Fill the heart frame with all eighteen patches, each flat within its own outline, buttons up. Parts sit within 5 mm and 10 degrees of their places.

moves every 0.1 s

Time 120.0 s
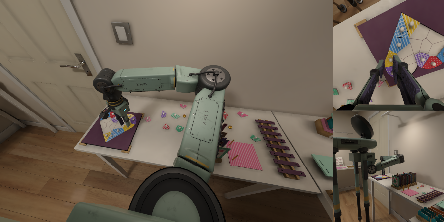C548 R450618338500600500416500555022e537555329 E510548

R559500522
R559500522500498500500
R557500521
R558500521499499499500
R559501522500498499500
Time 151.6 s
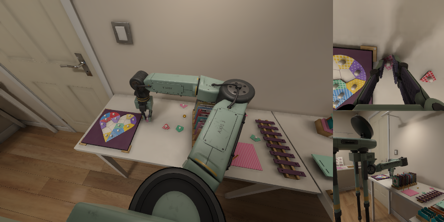C548 R471630355500600500600500492021e555562321 E510548

hold
hold
hold
hold
hold
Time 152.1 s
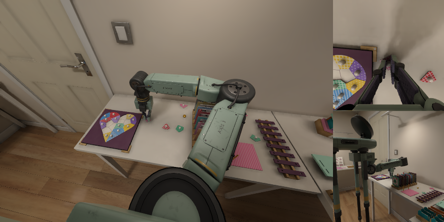C548 R471630355500600501600500492010e555562321 E510548

R500497500499500500496
R500492500
R498483500500499500500
R495474499501497500500
R485474498500489499500
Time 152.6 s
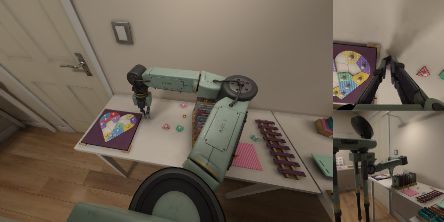C548 R470621355500600501600500496010e554558320 E510548

R471483496500478499500
R457492494500469500500
R449498493500463500500
R446500493500461500500
R447500493500461500500
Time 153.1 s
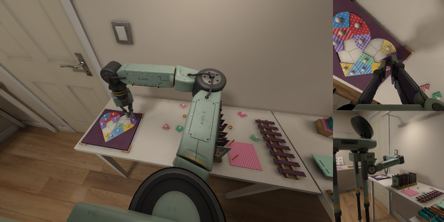C548 R448618352501600500587499549010e536558330 E510548

R456501494500467501500
R468502496500476501500
R481507498500486501500
R492513499
R499515500
